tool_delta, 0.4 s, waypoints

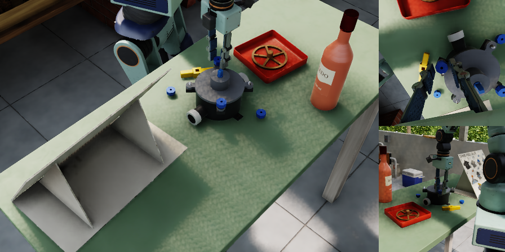R 80 887 1001, 0 100 0, 63 0 -77, 37. Camera 992, 0 77 64, 100 0 0

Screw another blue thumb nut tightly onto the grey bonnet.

R500499500500500397500
